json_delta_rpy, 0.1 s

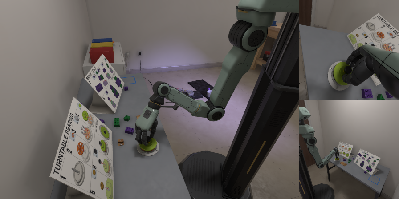R 444 270 67, 0 0 -100, 40 92 0, 40, tips 19 27 149, 31 85 150, 8 85 150, -13 49 79. Base. Camera 268 847 716, 23 -79 -56, -96 -28 0

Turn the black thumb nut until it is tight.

{"arm": {"grip": 0.26}}
